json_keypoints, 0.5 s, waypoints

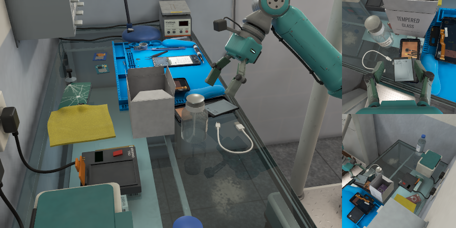R 706 -92 77, 56 28 -78, 30 -95 -12, 74. Camera 960 638 496, -15 -82 -55, -98 18 0
{"arm": {"points": [638.4, -125.3, 170.5, 692.1, -47.7, 82.7, 720.1, -136.8, 71.5]}}

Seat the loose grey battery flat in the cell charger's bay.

{"arm": {"points": [620.6, -142.8, 145.2, 672.3, -64.2, 57.2, 701.6, -152.8, 45.4]}}
